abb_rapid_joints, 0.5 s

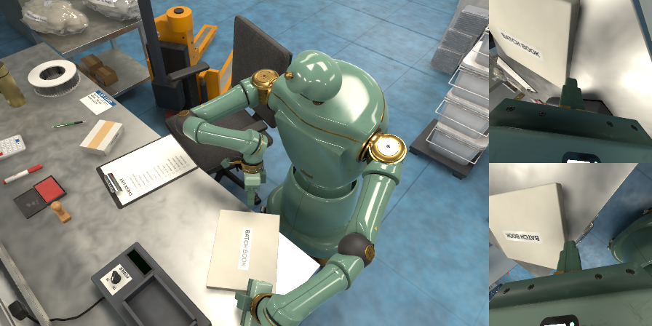R joints 102 24 -75 128 -149 116 106, 477 -15 50, 28 24 -93, -65 -66 -36, 0. L joints 95 21 -38 46 127 -122 9, 723 177 51, -4 -64 -77, 78 47 -42, 0. Torso joints 96. Camera 945 411 987, -46 -45 -76, -69 72 0
T_ROB_R: MoveAbsJ [101.9,23.9,-74.5,128.2,-148.7,115.6,106.0], vmax, fine, tool0;
T_ROB_R: g_MoveTo 0.0;
T_ROB_L: MoveAbsJ [94.7,21.3,-38.4,46.2,127.1,-121.8,9.1], vmax, fine, tool0;
T_ROB_L: g_MoveTo 0.0;
Set_torso [96.2];

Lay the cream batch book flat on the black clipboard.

T_ROB_R: MoveAbsJ [99.9,24.7,-78.4,127.7,-150.1,110.2,116.4], vmax, fine, tool0;
T_ROB_R: g_MoveTo 0.4;
T_ROB_L: MoveAbsJ [90.8,21.2,-36.8,48.5,123.8,-119.8,-0.6], vmax, fine, tool0;
